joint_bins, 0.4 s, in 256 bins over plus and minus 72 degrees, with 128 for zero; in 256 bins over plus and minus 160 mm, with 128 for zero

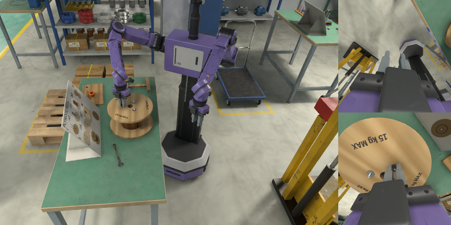R joints 128 44 39 99 -43 -77 63, 522 -267 1027, 0 0 -100, -7 -100 0, 12. L joints 144 -2 4 82 19 -72 -2, 572 213 1114, 0 0 -100, -44 -90 0, 28. Torso joints 828. Base. Camera 1500 407 1981, -71 -27 -66, -38 92 3

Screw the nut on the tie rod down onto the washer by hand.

137 116 112 128 140 141 201 0 128 128 128 128 128 128 128 77 128 128 128 128
